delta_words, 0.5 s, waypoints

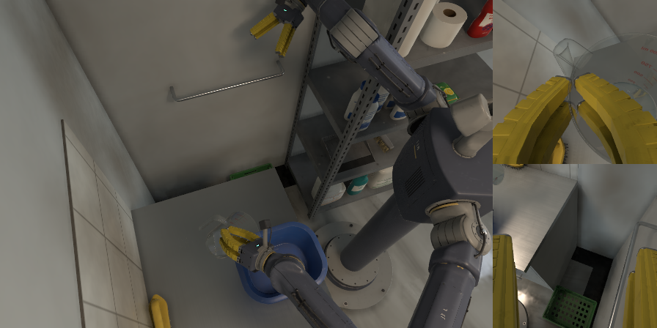R 74 852 966, -62 56 -55, -61 9 78, 110. L -53 1011 333, -72 39 57, 68 56 47, 2. Camera 1297, 1 87 50, 100 -1 0

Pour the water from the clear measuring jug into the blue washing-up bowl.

R right 0 L right 50 down 1 away 11 cw 20 tipleft 10 close 2
